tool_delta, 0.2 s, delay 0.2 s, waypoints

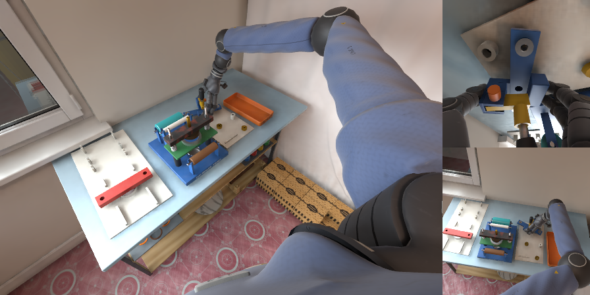R -100 664 856, -41 90 -16, 36 -1 -93, 102, tips 0 -64 177, 15 61 178, -15 60 178. Base. Camera 715, 0 76 65, 100 0 0

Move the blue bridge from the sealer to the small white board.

R506500513500500500485t500530498i500475499m500475499 B500500500
